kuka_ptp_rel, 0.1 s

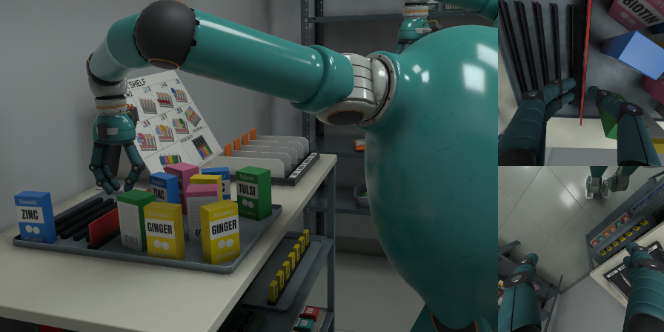R joints 113 83 -53 131 125 -103 -9, 310 -206 247, 0 -1 -100, 0 100 -1, 126, tips 0 -75 146, 12 74 147, -12 74 147. L joints 80 116 -74 100 -71 77 -137, 369 554 95, 0 0 -100, -77 -64 0, 18, tips 0 19 145, 12 -16 147, -12 -18 147. Torso joints 439. Base. Camera -626 830 400, 83 -48 -27, -51 -86 -4

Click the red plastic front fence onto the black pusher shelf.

L: PTP_REL {A1 -0.98, A2 -0.17, A3 -0.79, A4 0.60, A5 -0.32, A6 -1.91, A7 0.23}
L: GRIP(9.4)
L: SET_thumb({thumb_x 0.0, thumb_y -2.4, thumb_z 0.0})
L: SET_index({index_x 0.0, index_y 1.5, index_z 0.0})
L: SET_middle({middle_x 0.0, middle_y 1.3, middle_z 0.0})
